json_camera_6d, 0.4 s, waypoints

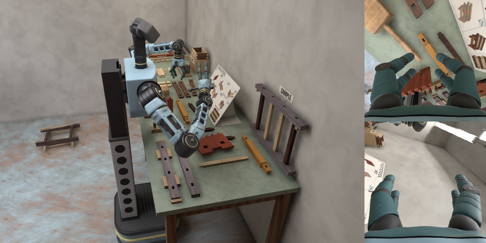R 129 -276 1606, 6 -81 58, -26 -57 -78, 112, tips 19 -66 131, 19 66 131, -19 66 131, -19 -66 131. L -25 -317 1977, 0 85 53, 92 21 -34, 41, tips 19 29 131, 19 -29 131, -19 -29 131, -19 29 130. Base. Camera 1010, 0 -85 -53
{"right": {"position": [0.129, -0.276, 1.606], "rotation": [-0.965, 0.101, 0.243, -0.256, -0.571, -0.780], "gripper": 0.112, "thumb": [0.019, -0.066, 0.131], "index": [0.019, 0.066, 0.131], "middle": [-0.019, 0.066, 0.131], "ring": [-0.019, -0.066, 0.131]}, "left": {"position": [-0.025, -0.317, 1.977], "rotation": [0.396, -0.486, 0.780, 0.918, 0.208, -0.337], "gripper": 0.041, "thumb": [0.019, 0.029, 0.131], "index": [0.019, -0.029, 0.131], "middle": [-0.019, -0.029, 0.131], "ring": [-0.019, 0.029, 0.130]}, "base": [0.000, 0.000, 0.000]}

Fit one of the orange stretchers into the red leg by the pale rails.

{"right": {"position": [-0.037, -0.299, 1.649], "rotation": [-0.440, 0.883, 0.166, -0.696, -0.218, -0.685], "gripper": 0.112, "thumb": [0.019, -0.066, 0.131], "index": [0.019, 0.066, 0.131], "middle": [-0.019, 0.066, 0.131], "ring": [-0.019, -0.066, 0.131]}, "left": {"position": [-0.025, -0.317, 1.977], "rotation": [0.396, -0.485, 0.780, 0.918, 0.208, -0.336], "gripper": 0.042, "thumb": [0.019, 0.029, 0.131], "index": [0.019, -0.029, 0.131], "middle": [-0.019, -0.029, 0.131], "ring": [-0.019, 0.029, 0.130]}, "base": [0.000, 0.000, 0.000]}
